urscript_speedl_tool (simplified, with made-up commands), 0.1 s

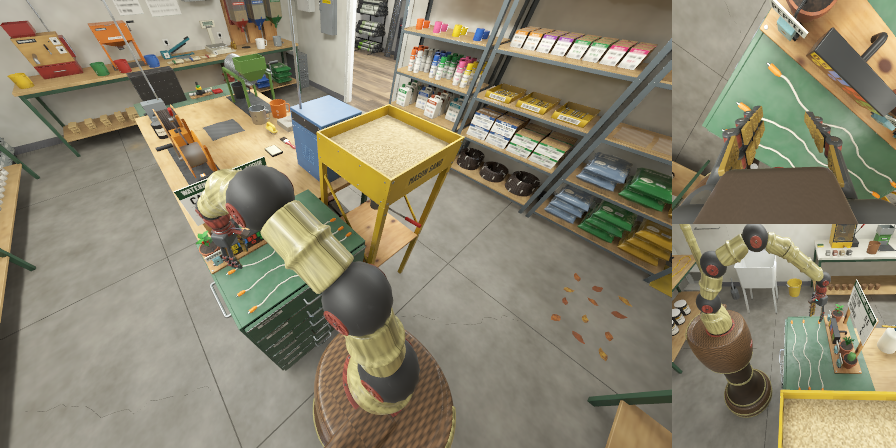R -382 779 496, 1 100 -1, 17 1 98, 67. Base. Camera 906, 0 76 65, 100 0 0

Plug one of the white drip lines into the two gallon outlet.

speedl(in_tool([0.058, 0.002, 0.033, 0.00, -0.03, -0.76]), a=5)
rq_move(189)
set_base([0.000, 0.000, 0.00])
